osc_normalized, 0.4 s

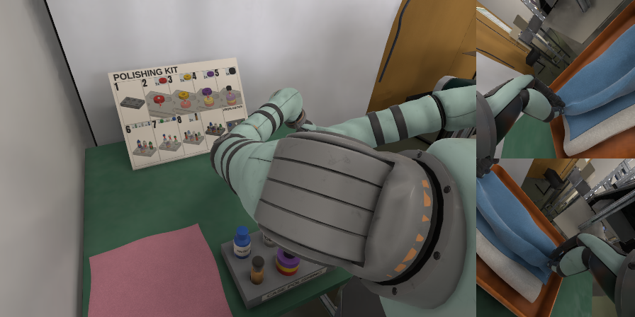R 464 71 44, 0 0 -100, 54 -84 0, 0, tips 15 38 102, 18 49 105, 3 43 104. L 638 155 51, 5 1 -100, -58 81 -2, 0, tips 9 -31 103, 17 -37 104, 3 -45 103. Base. Camera -118 295 532, 81 8 -58, 10 -99 0

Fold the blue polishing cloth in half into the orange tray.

[-0.014, 0.015, 0.024, 0.000, 0.000, 0.000, 1.00, 0.000, 0.000, 0.000, 0.000, 0.000, 0.000, 0.000, 0.000, 0.000, -0.031, 0.053, 0.029, 0.000, 0.000, 0.000, 1.00, 0.000, 0.000, 0.000, 0.000, 0.000, 0.000, 0.000, 0.000, 0.000, 0.000, 0.000, 0.000]
